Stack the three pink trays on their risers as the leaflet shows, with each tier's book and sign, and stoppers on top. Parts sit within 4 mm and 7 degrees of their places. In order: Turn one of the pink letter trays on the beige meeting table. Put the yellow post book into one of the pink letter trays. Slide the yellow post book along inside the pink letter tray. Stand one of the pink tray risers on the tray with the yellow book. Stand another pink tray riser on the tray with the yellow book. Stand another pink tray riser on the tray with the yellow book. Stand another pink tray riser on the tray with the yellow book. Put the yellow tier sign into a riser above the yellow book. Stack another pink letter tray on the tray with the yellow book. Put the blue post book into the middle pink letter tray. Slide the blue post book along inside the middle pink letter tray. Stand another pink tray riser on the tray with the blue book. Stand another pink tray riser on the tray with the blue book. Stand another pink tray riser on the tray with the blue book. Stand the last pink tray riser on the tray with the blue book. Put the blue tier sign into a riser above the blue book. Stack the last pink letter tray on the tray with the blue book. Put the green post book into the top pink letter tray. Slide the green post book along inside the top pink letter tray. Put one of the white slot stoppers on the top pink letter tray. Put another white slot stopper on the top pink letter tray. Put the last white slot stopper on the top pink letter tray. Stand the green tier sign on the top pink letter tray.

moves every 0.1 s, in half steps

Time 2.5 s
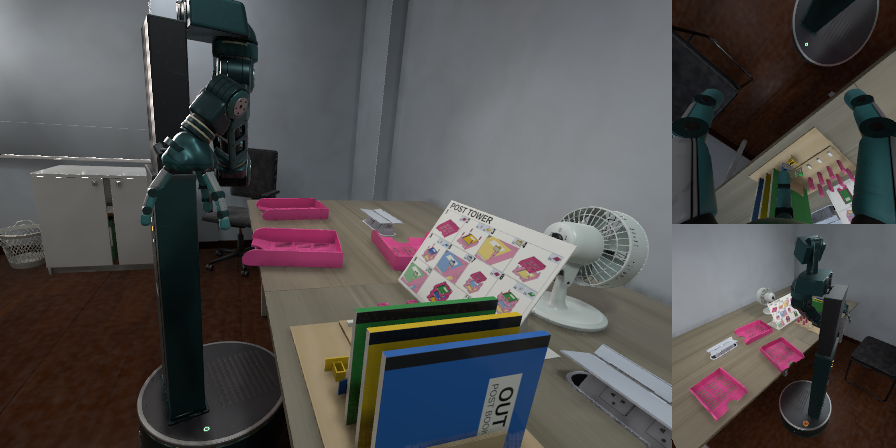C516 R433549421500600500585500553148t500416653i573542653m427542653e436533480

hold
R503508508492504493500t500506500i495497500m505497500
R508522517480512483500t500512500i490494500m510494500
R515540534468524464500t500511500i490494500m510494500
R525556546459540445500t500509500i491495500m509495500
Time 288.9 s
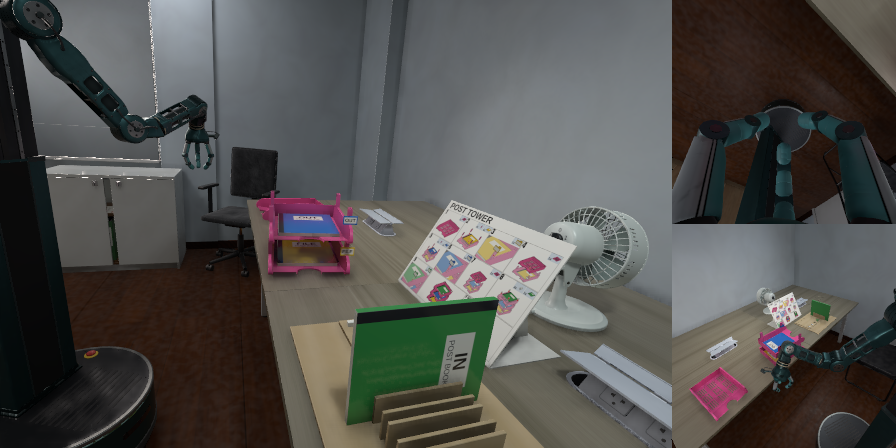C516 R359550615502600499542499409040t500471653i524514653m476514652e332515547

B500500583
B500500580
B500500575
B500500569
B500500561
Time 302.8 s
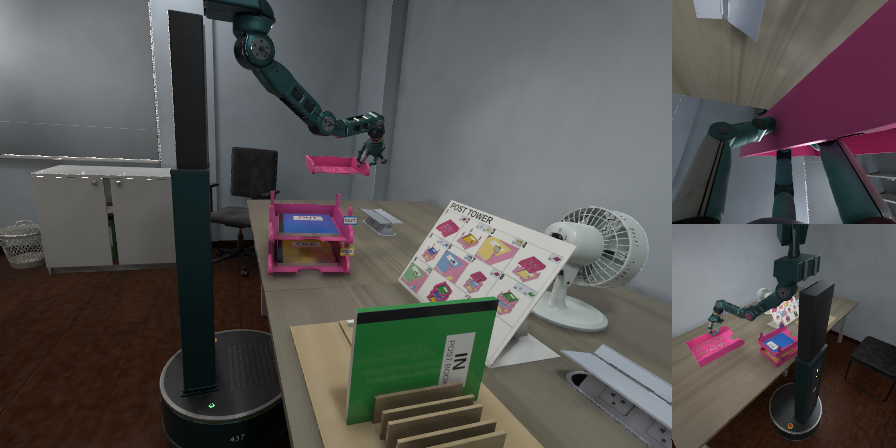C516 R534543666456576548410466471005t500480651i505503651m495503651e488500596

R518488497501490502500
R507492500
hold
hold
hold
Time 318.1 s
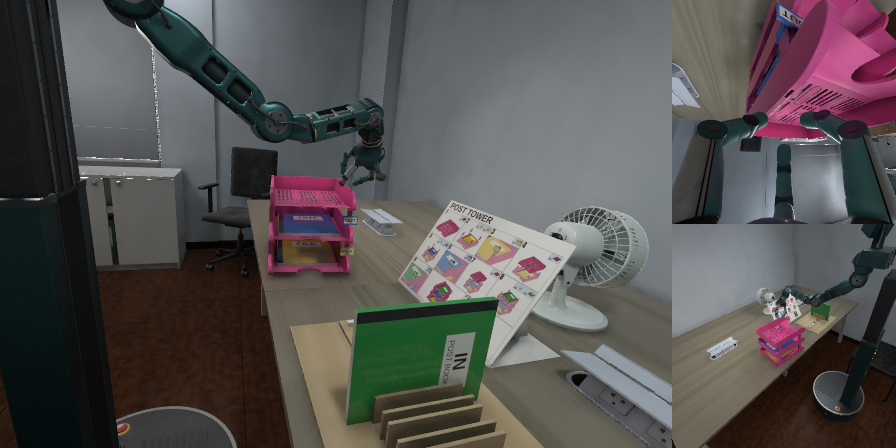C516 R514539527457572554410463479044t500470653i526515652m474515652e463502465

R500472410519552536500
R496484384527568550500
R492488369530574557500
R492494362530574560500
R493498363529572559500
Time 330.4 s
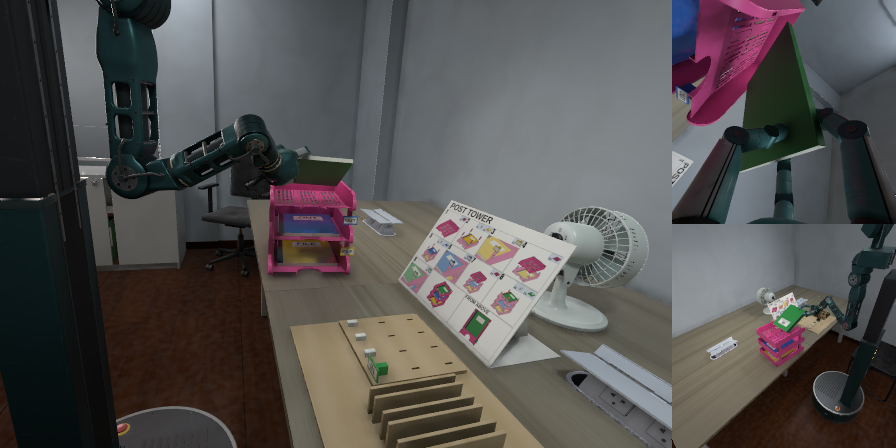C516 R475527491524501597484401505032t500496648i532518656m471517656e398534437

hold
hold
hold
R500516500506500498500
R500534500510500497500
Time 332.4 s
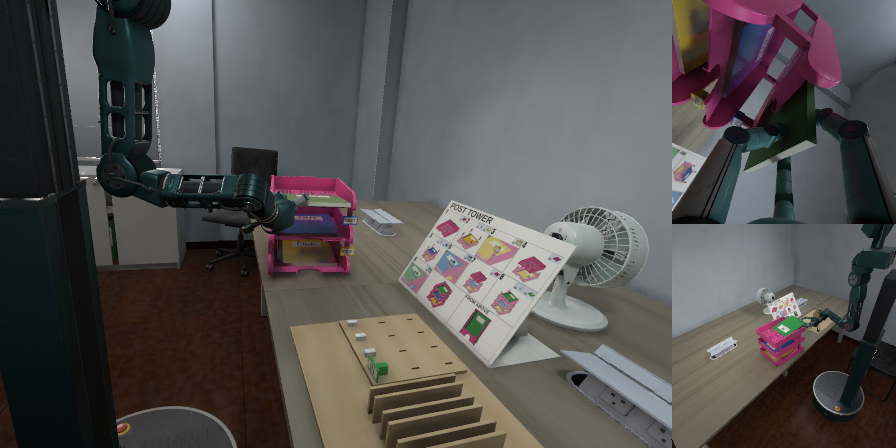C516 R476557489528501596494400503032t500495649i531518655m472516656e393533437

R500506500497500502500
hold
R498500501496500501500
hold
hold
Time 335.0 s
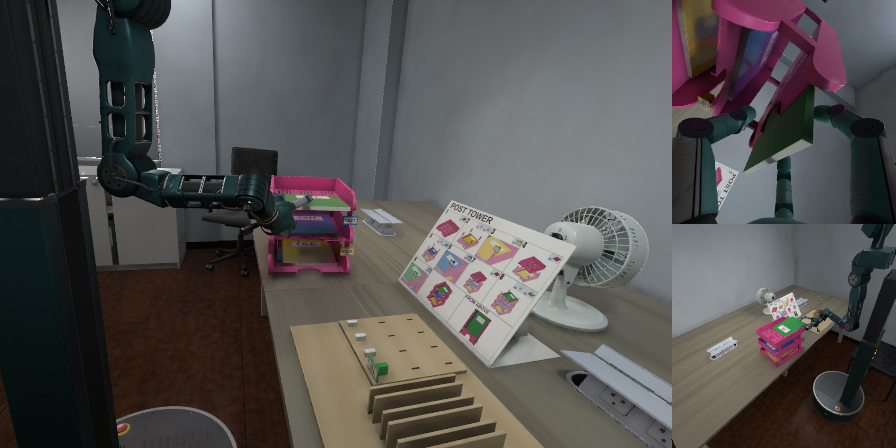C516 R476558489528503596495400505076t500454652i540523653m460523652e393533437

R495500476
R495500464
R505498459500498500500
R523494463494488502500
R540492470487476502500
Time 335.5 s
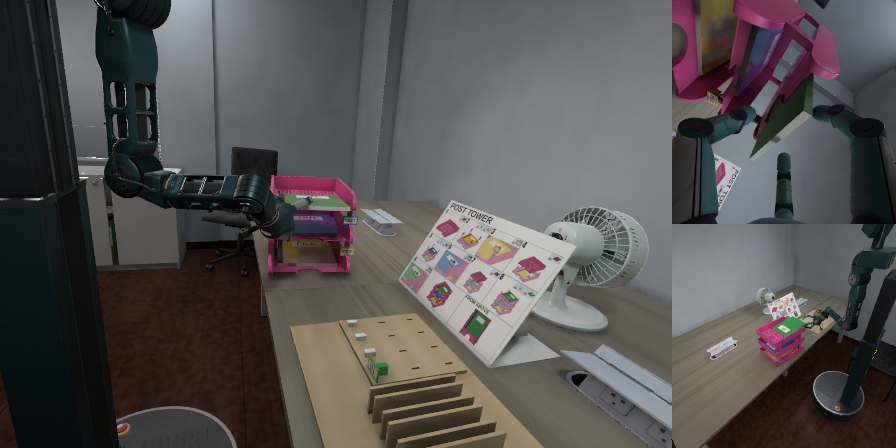C516 R477558480523506597496400507076t500454652i540523653m460523652e396534438

R552494479481468504500
R554500485478464507500
R556504488475464506500
R554508489475466506500
R544506492479472506500
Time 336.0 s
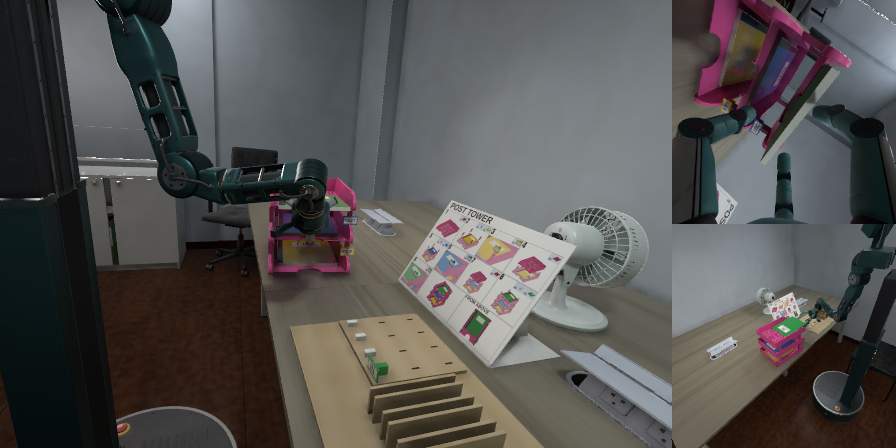C516 R490559476492526596496403525076t500454652i540523653m460523652e426531433

R532504493484478505500
R518504497
hold
R498500501499500498500
hold
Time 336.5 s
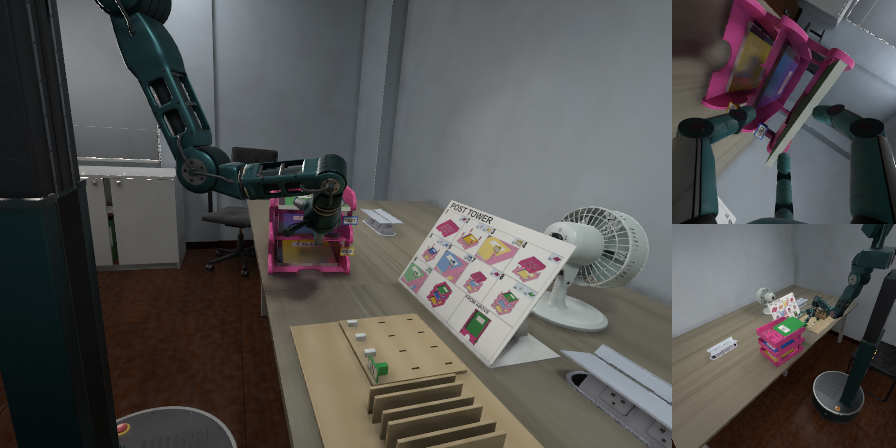C516 R493559475485531594495405530076t500454652i540523653m460523652e435528433

hold
hold
hold
R496504518
R493504538
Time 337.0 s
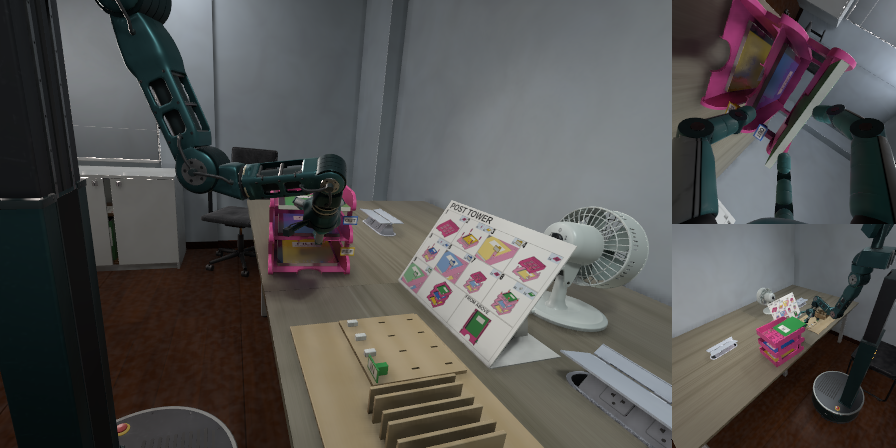C516 R492560478485531594495405530076t500454652i540523653m460523652e435528434

R489504553
R492502556
R491504559i500500499
R491504559m499501500
R490504557m498501501
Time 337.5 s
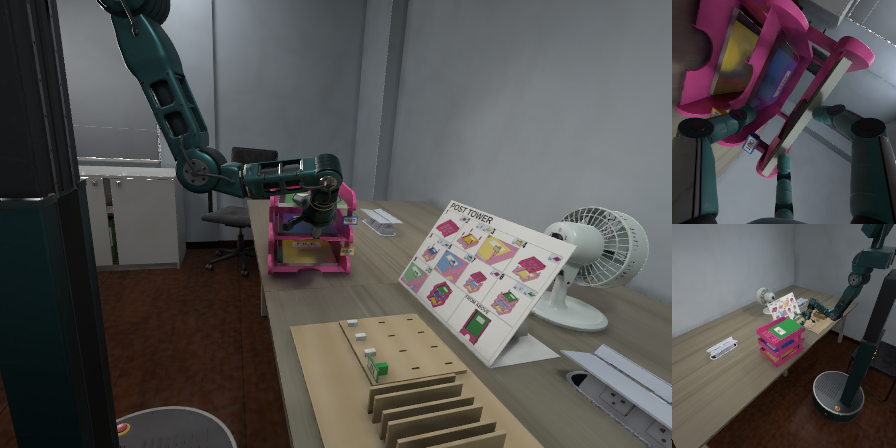C516 R490561492485531594495405530076t500454652i540523652m460523652e432529438

R492504556m499501501
R491506549
R494506539
R497504522m501500500
Rm502499499
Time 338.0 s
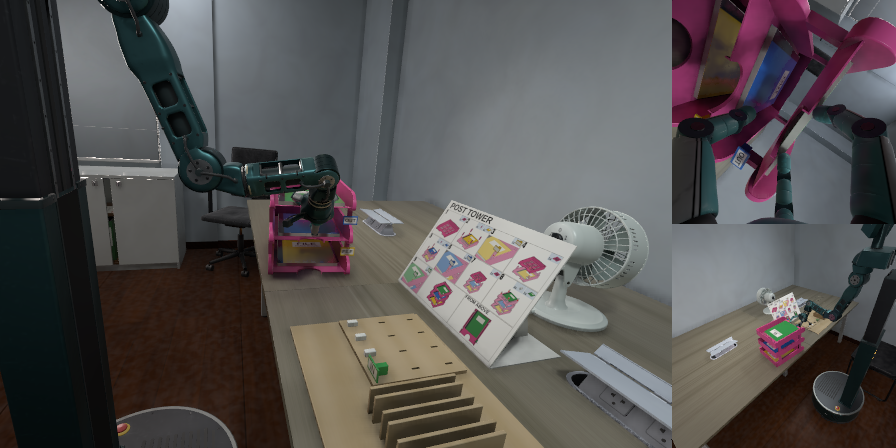C516 R489562502485531594495405530076t500454652i540523652m459524653e432529442

hold
Rm502499499
Rm499500500
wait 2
R498502511
R496502521
R494504529
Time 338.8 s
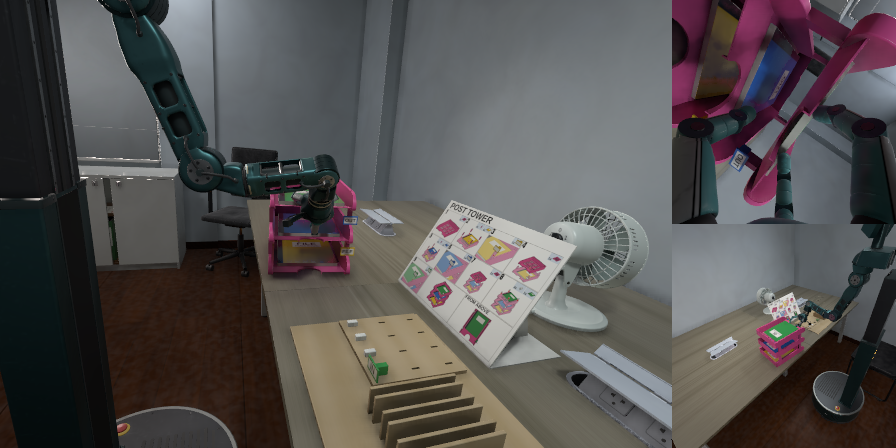C516 R489562504485531594495405530076t500454652i540523652m460523652e432529442

R494504529
R494506529i500500501m500500501
R495506526
R496506525
R497504522i500500501
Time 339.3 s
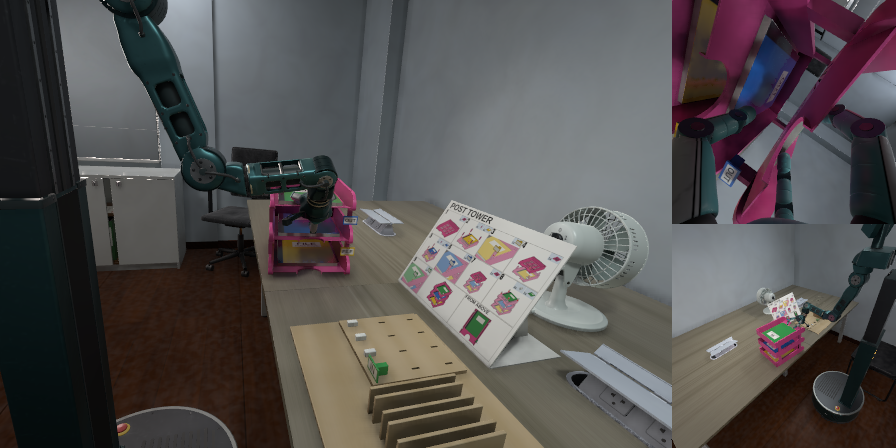C516 R487564511485531594495405530076t500454652i540523653m460523653e431529444

R496504521m500500499
R496504518i499500500
R498502511i499500499
Ri499499498
hold
Ri500500499
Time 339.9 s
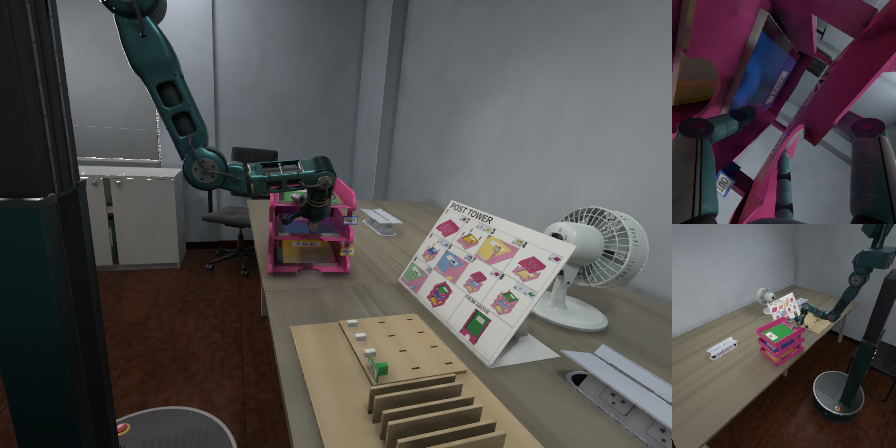C516 R487564514485531594495405530075t500454652i539523651m460523652e432529446

Ri501500500
Ri501501501m500500501
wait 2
R502490489t500505500i495497500m505497500
R504478475t500511500i490494500m510495500
R509476448t500512500i490494500m511494499
R512480426t500512500i490494500m511494500
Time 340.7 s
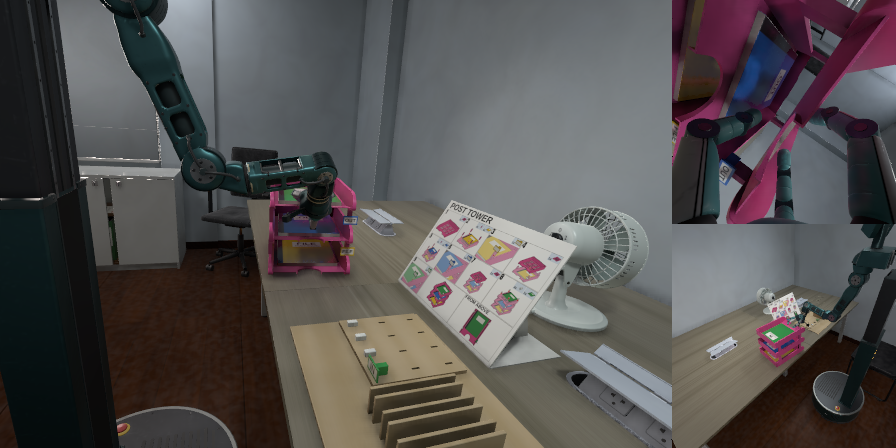C516 R488561509485531594495405531058t500463652i533519652m468519653e431529444

R514484412501502502500t500512500i490494500m511494500
R518488410501508504500t500510500i490494500m509495500
R519502418499534516500t500507498i491495497m509495497
R520516430497564530500t500501500i499499500m502499500
R521526444499586538500t500502499i497498499m503498499
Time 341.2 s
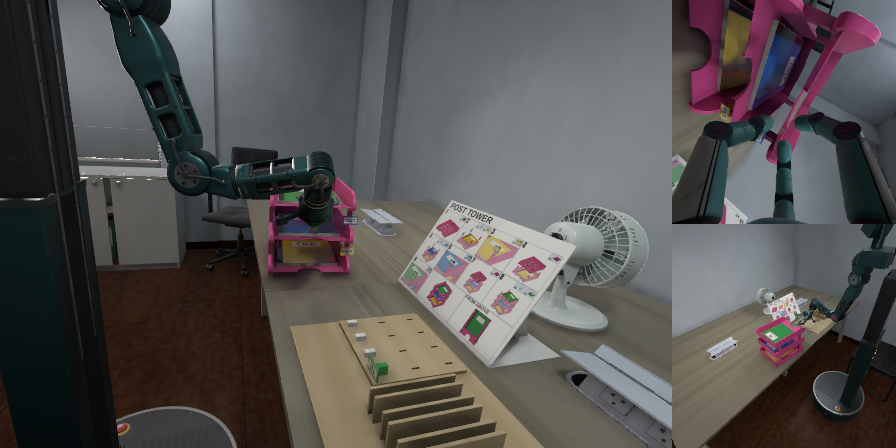C516 R493560488504531595512405530029t500477651i520512651m480511651e426531437

R524528452500596540500t500511496i486492494m514492494
R527530455501600542500t500500501i500500501m500500501
R528532457503602540500t500502500i497498499m504498499
R528534457507602540500t500494503i507504504m492504504
R527534455510602540500m495503502
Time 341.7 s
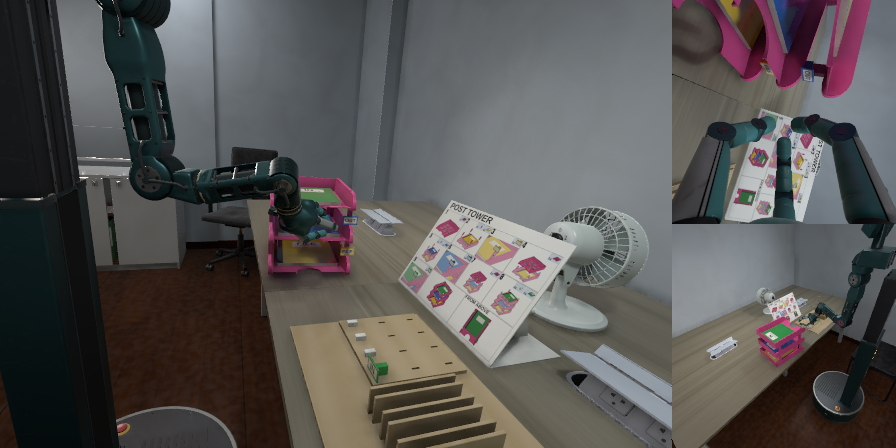C516 R501568475564542564558419495021t500480651i516509651m485509651e408534437

R525532449514602539500
R523530448517602537500
R521530444522600536500
R519530446525600536500
R519530446528600534500
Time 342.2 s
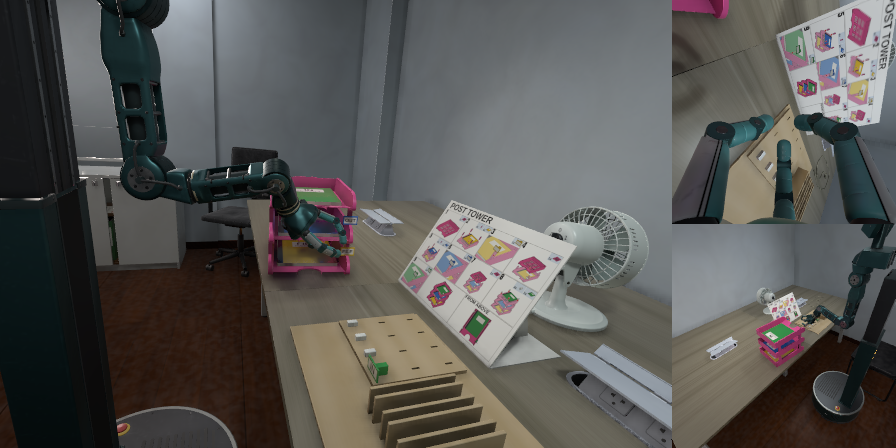C516 R507577460578562505548445432030t500477653i520511653m480512653e405534437

R521528447529600533500
R521528447534600532500
R522526449535598531500
R524526452540598530500
R527526452540598527500
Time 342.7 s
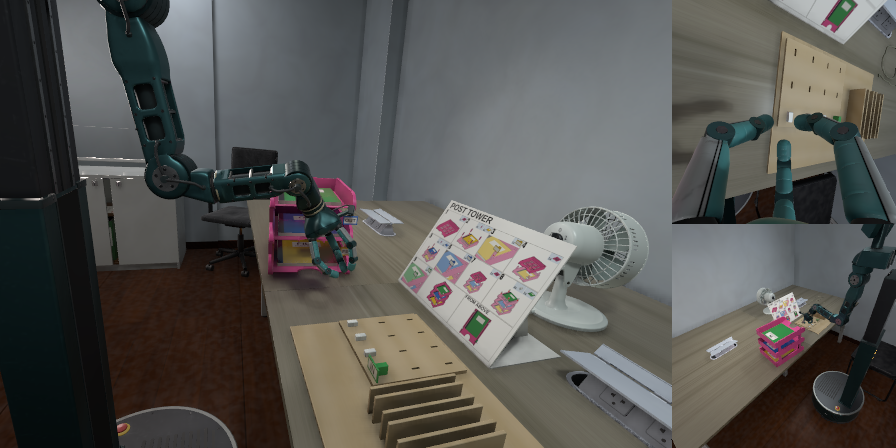C516 R512584446544585471483476404030t500477653i520511653m480512653e418533438

R529528456544598525500
R529530456545596524500
R529528456544594519500
R527528455542590516500
R520528460536578511500
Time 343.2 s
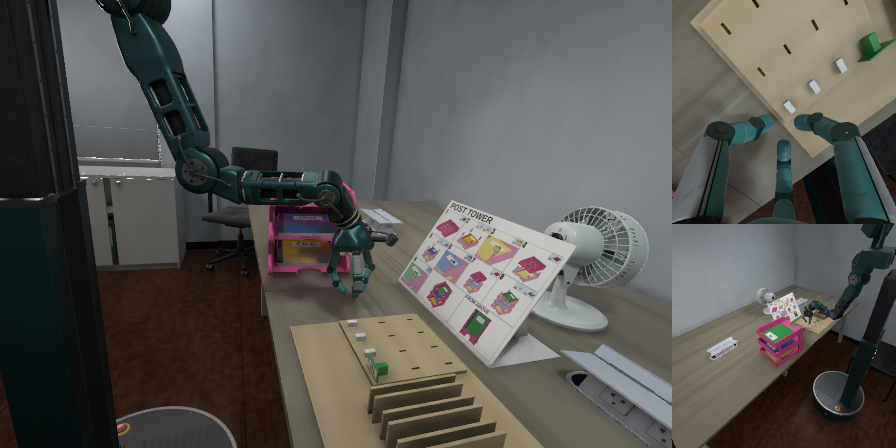C516 R518592435505599488417497444030t500477653i520511653m480512653e435528435

R513528468528562507500
R507532482515538504500
R502534493
R500522500
hold
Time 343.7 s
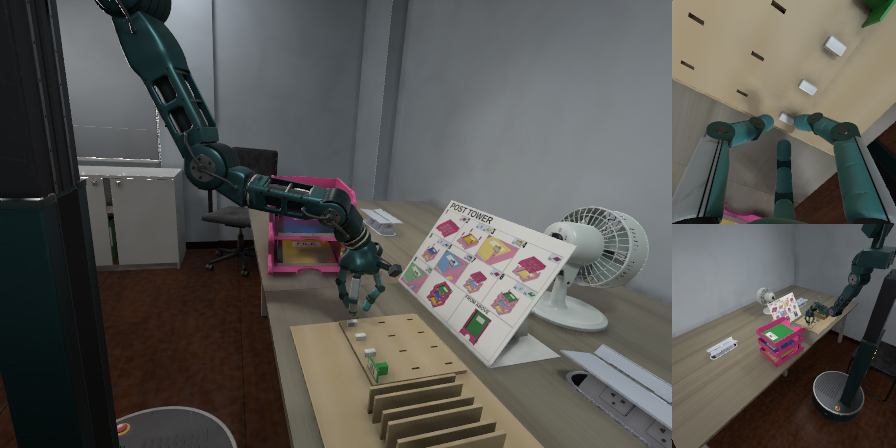C516 R520600430500600500404500472030t500477653i520511653m480512653e440526432

hold
hold
R500500500500500500500
hold
hold
R500514500
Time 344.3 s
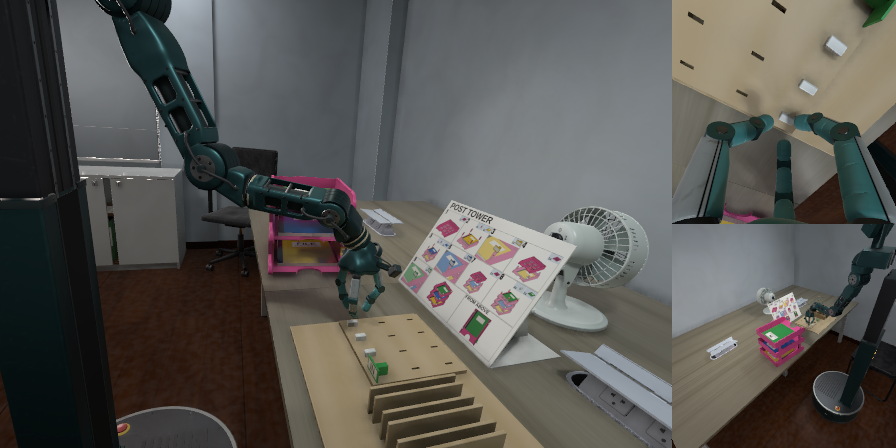C516 R520600430500600500404500472030t500477653i520511653m480512653e440526433

R500526500
R499530498
R500526500
R500524500
R500520500
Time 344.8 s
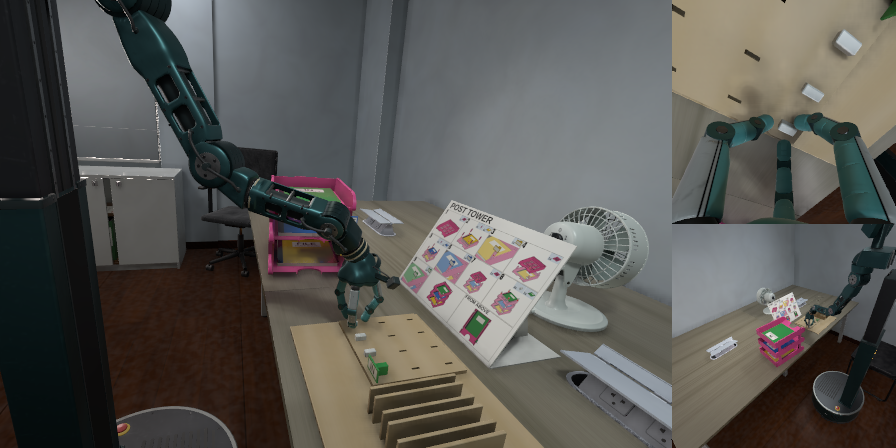C516 R520607430500600500404500472030t500477653i520511653m480512653e442524432

R499514498
hold
hold
hold
Rt500509500i489494498m511494498
Ri488493497m512493497
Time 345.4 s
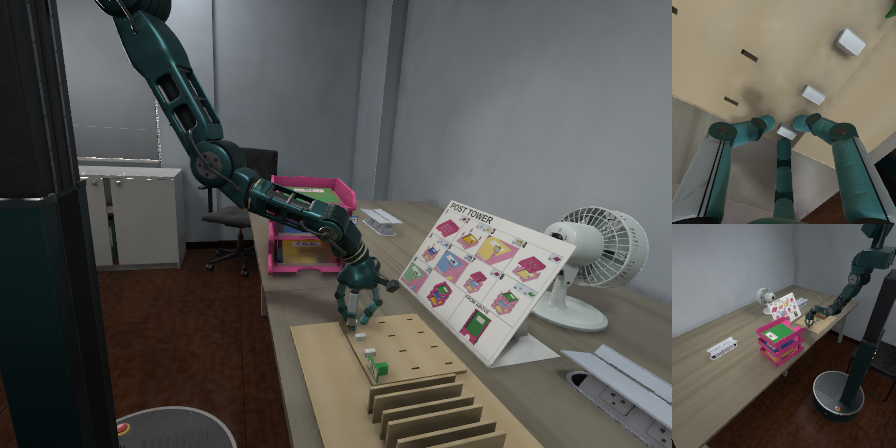C516 R520608430500600500404500472020t500481653i515509652m484509652e443524432

Ri488493496m512493496
Ri487493494m513493494
Rt500503499i486492493m514492493
Rt500504498
Rt500506498
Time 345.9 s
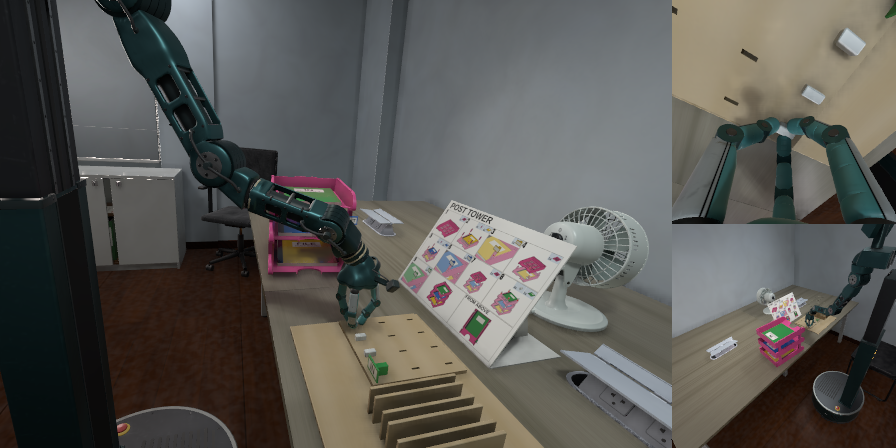C516 R520608430500600500404500472011t500485653i511507652m488507652e443524432

Rt500507497
Rt500507497
Rt500508496
hold
hold
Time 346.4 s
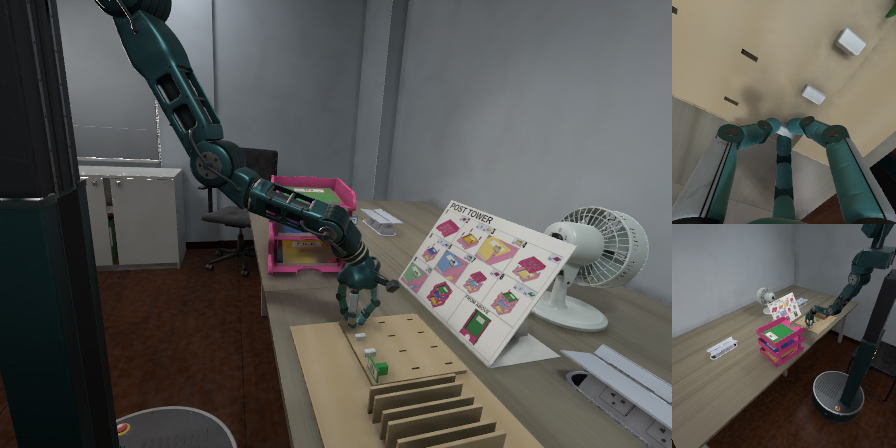C516 R520608430500600500404500472011t500486653i512507652m488507652e443524432

R501484502
R498464504500498500500
R492440519501492502500
R480426537500482503500
R470412560500472503500
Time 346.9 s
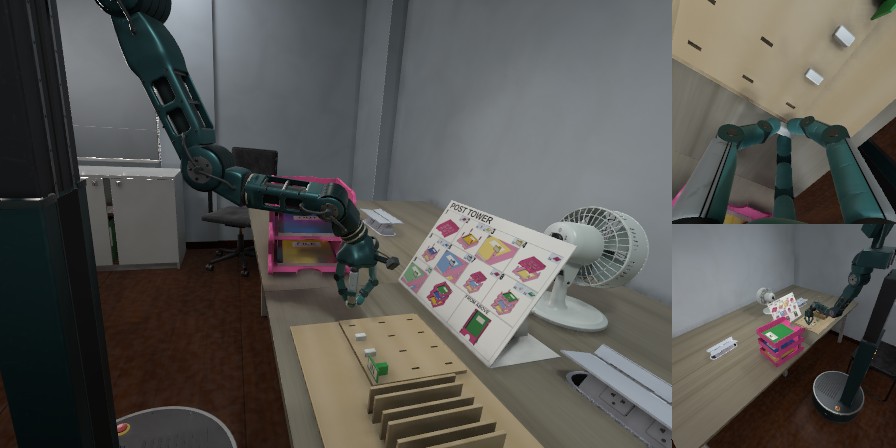C516 R518595435499600500407499464011t500486653i512507652m488507652e437527434

R461404574500466503500
R458400584500464503500
R457402587500464503500
R457404589500466503500
R457404589501466502500
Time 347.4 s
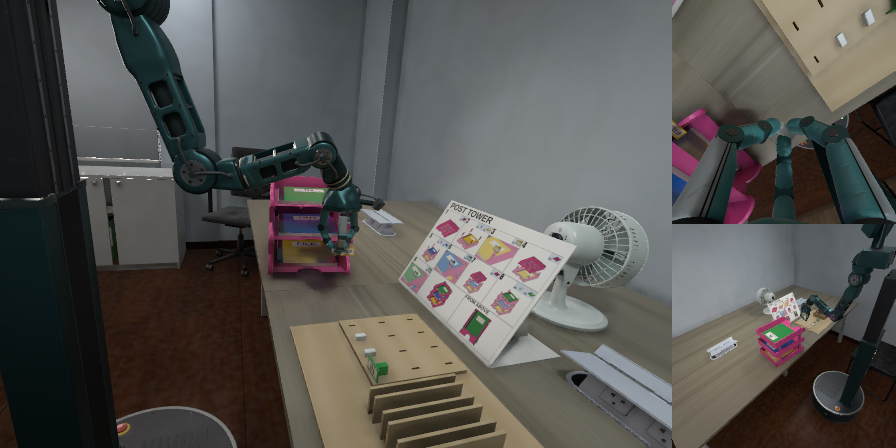C516 R507570457499600498422498437011t500486653i512507652m488507652e430529439

R455406591502468503500
R455408593502468503500
R454412596501468502500
R453414597501468502500
R449420603501468502500
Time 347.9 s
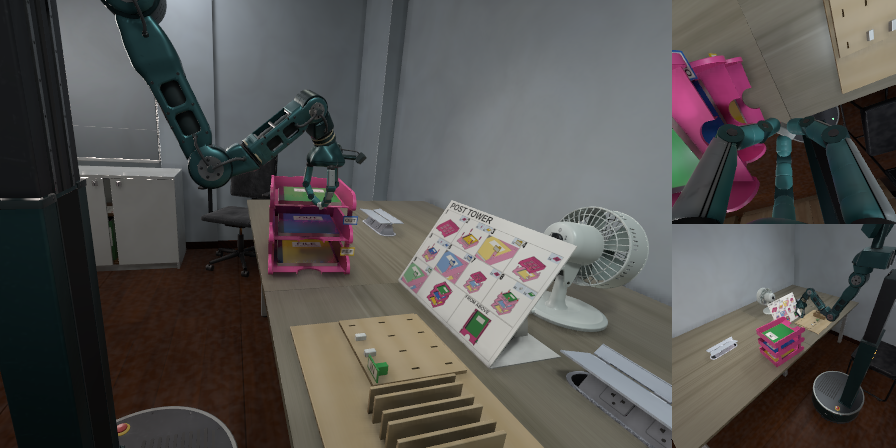C516 R495548480499600499442499418011t500486653i512507652m488507652e434528447

R449428605501468502500
R445436611500468500500
R442446613500468500500
R439458615500468500500
R437468617501468502500
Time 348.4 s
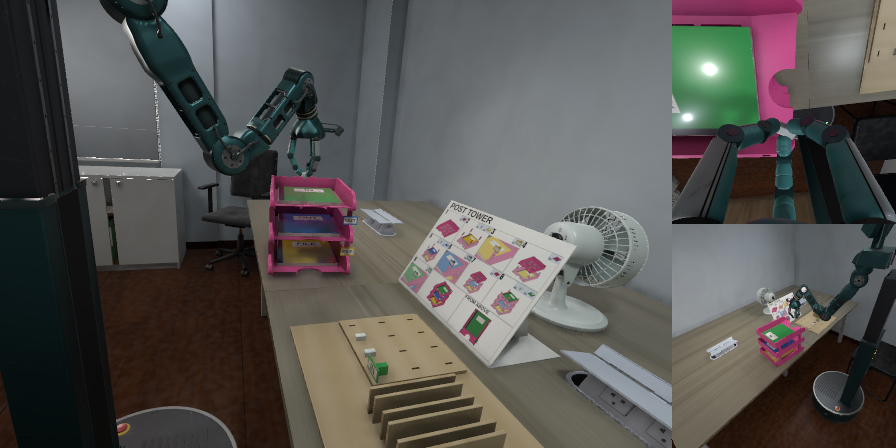C516 R480534509500600498468498405011t500486653i512507652m488507652e438522462

R437478619503468500500
R435488621503470500500
R432496620502470499500
R431500619500470500500
R431504619501470502500
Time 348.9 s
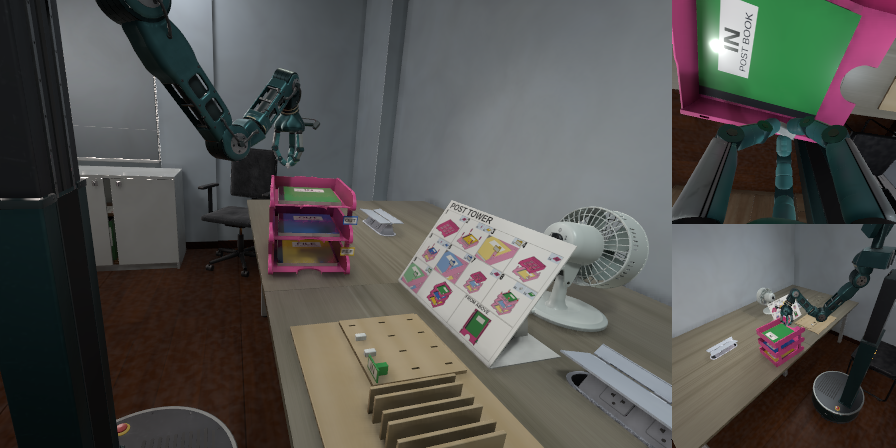C516 R463532540501600498494498400011t500486653i512507652m488507652e434516479

R433506617503472500500
R435506611503474500500
R441508601504476502500
R451514581504482502500
R466522558504488499500
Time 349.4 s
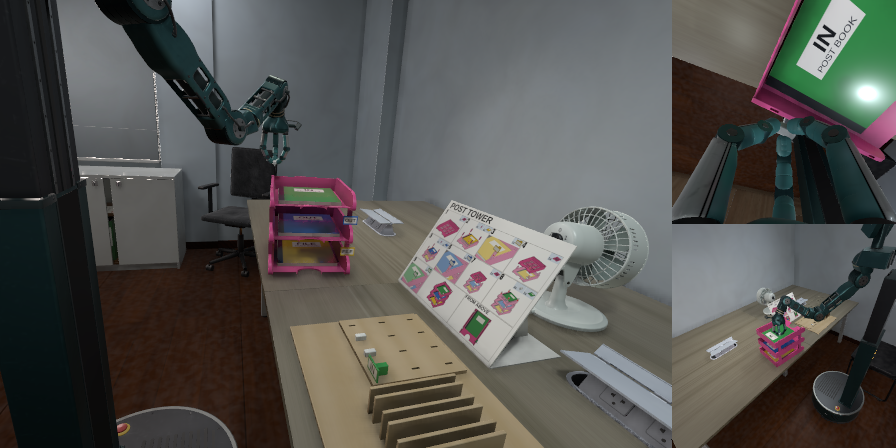C516 R448534565500600499515499401011t500486653i512507652m488507652e428507494

R484530532504492499500
R496534511
R502524499
hold
hold
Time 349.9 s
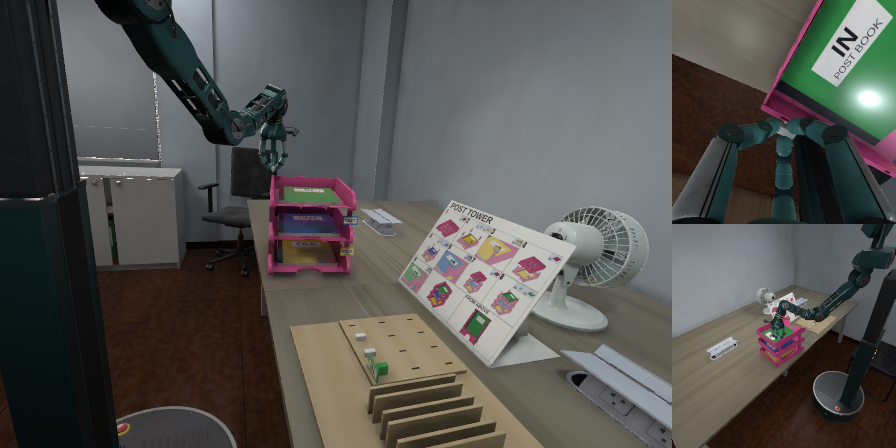C516 R447540567500600500517500401011t500486653i512507652m488507652e427508494

hold
hold
R500502500499502498500
R500504500500502497500
R498508501500502497500
R500508500
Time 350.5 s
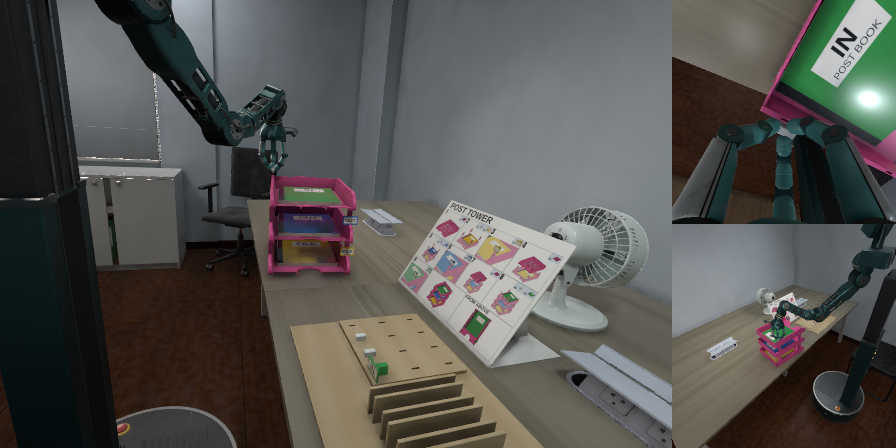C516 R447540568502600501516500401011t500486653i512507652m488507652e426508493

R500508500
R500508500
R500510500
R500510500
R502510499
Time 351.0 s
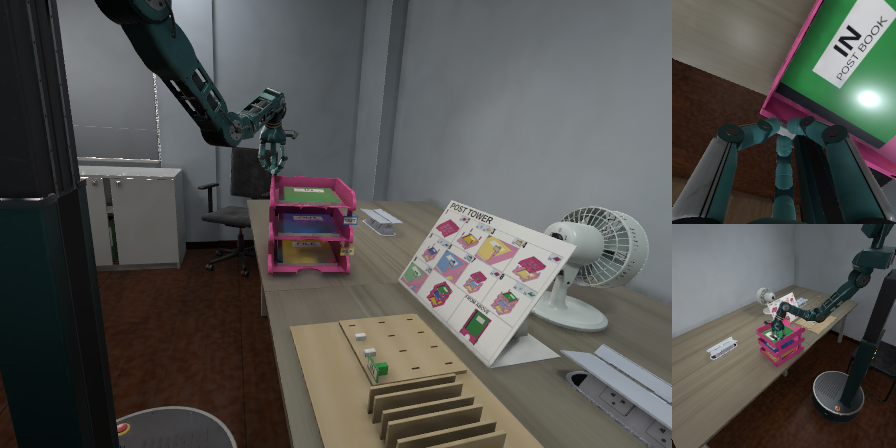C516 R447543568502600500516500401011t500486653i512507652m488507652e426509493

R500510500
R500510500
R500510500
R500508500
hold
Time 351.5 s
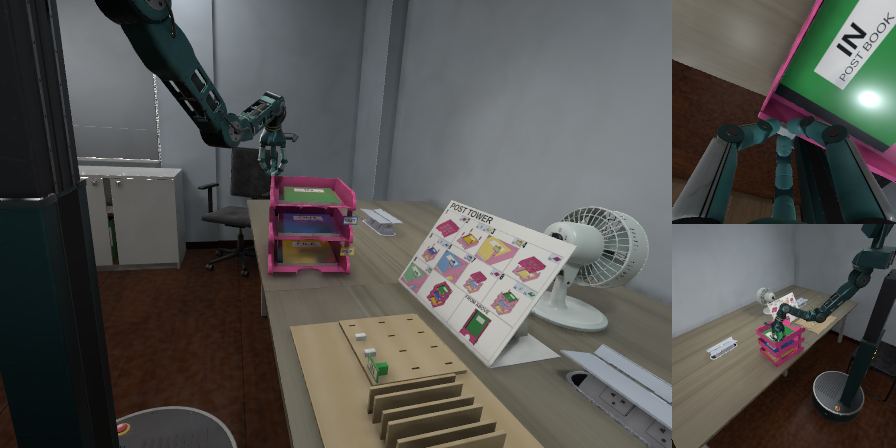C516 R447545568502600500516500401011t500486653i512507652m488507652e426509492

hold
hold
Rt500488499i507504499m493504499
Rt500491497
Rt500490497i507504499m493504499
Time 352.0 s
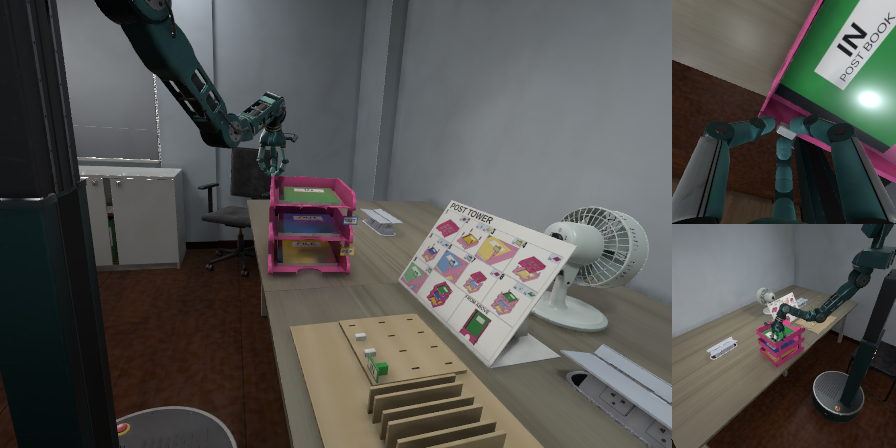C516 R447545568502600500516500401024t500478650i516509651m483510651e426509492

Rt500495500i509505500m491505500
Rt500499502i504503501m496502501
Rt500501503i502501502m499501502
hold
Ri499499501
hold
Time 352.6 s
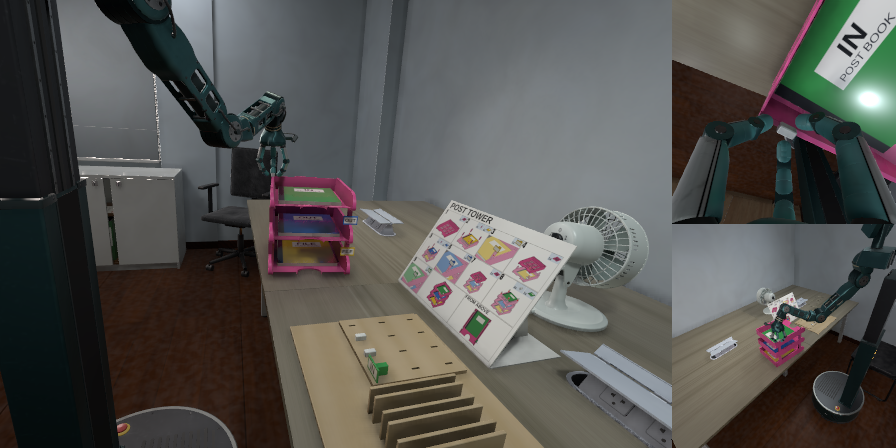C516 R447545568502600500516500401032t500476653i521512653m479512653e426509492

hold
R502478499t500501500
R505458494500502500500
R521452467500508497500
R538462434498516494500
